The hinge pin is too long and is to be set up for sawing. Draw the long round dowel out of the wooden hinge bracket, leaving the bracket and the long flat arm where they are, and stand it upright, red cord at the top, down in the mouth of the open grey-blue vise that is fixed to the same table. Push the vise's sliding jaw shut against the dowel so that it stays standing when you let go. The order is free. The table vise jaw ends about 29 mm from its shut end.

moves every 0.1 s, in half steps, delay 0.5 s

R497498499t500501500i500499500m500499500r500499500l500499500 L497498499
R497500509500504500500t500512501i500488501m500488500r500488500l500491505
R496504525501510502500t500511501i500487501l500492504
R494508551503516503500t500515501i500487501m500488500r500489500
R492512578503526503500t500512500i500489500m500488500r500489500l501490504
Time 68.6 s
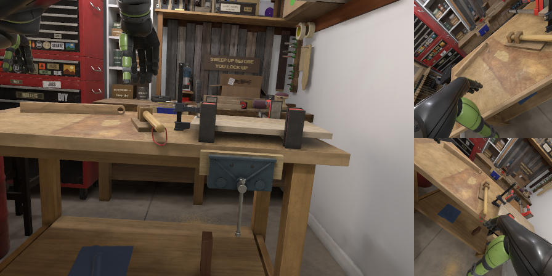C512 R452504416499600500496500600096t515488623i521606624m504606625r487607622l472604602e479465321 L355502469501600500504500400096t515512623i521394624m504394625r487393622l472396602e280448424

R490518596504532505500t500506501i500497500m500498500r500493500l500495502
R489520601504534505500t501520499i500490500m500494500r500493500l500494501
R489518601506534504500t500505500i500499500m500499500l500497500
R489518601506534504500t501519498i500490500m500493500
R488518599506534504500t499493500i500501500m500497500
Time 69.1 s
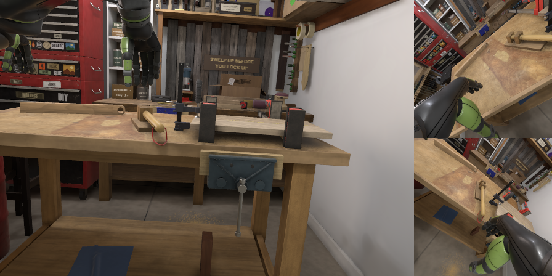C512 R452506427497600501508499600071t515504625i521589626m504591625r488592622l473592608e484464334 L355502469500600500504500400096t515512623i521394624m504394625r487393622l472396602e280448424

R488518599504536505500e479588633
R488518599503536503500
R488518599505534503500t500495500
R488520599505534503500
R490518598505534503500
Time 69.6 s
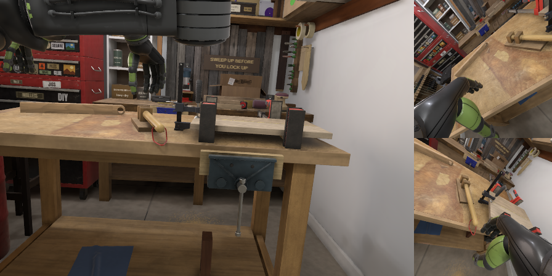C512 R449511452493600505536498593048t516520624i521581626m504585625r488585622l473587609e490477363 L355502470500600500504500400096t515512623i521394624m504394625r487393622l472396602e280448424

R490518596503532503500
R491518594503532503500
R491518587505530503500
R492520583505526503500
R491522581504526501500
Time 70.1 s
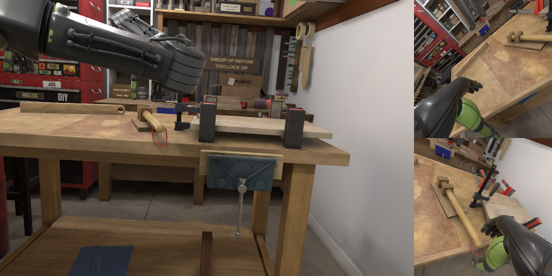C512 R447517480491599511564497577059t515510625i521584626m504584625r488585622l473587609e480496395 L355502470500600500504500400096t515512623i521394624m504394625r487393622l472396602e280448424

R491520581504526501500e429488559
R492520578503524503500
R494518578505524503500
R492516564504520501500
R494510544502514499500
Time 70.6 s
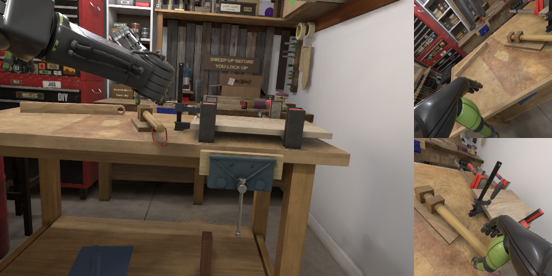C512 R444523505490598516583499556059t515510625i521584626m504584625r488585622l473587609e463501416 L355502470500600500504500400096t515512623i521394624m504394625r487393622l472396602e280448424

R499502522502508499500
R500496506
hold
hold
hold
